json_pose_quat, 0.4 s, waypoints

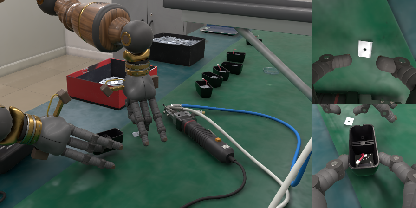R 671 -69 45, 33 83 -44, 93 -37 0, 34, tips 0 -27 144, 23 78 145, 0 25 147, -23 78 145. L 692 80 24, 3 0 -100, -82 57 -2, 30, tips 0 25 129, 23 -102 130, 0 -23 131, -23 -103 129. Camera 1151 -625 447, -46 80 -39, 86 51 3
{"right": {"position": [0.671, -0.069, 0.045], "rotation": [0.297, -0.703, -0.475, -0.438], "gripper": 0.034, "thumb": [0.000, -0.027, 0.144], "index": [0.023, 0.078, 0.145], "middle": [0.000, 0.025, 0.147], "ring": [-0.023, 0.078, 0.145]}, "left": {"position": [0.692, 0.080, 0.024], "rotation": [0.012, -0.466, 0.885, -0.004], "gripper": 0.030, "thumb": [0.000, 0.025, 0.129], "index": [0.023, -0.102, 0.130], "middle": [0.000, -0.023, 0.131], "ring": [-0.023, -0.103, 0.129]}}

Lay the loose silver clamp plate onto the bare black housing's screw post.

{"right": {"position": [0.670, -0.068, 0.044], "gripper": 0.019, "thumb": [0.000, -0.015, 0.141], "middle": [0.000, 0.006, 0.141]}, "left": {"position": [0.692, 0.080, 0.018], "index": [0.023, -0.103, 0.129]}}
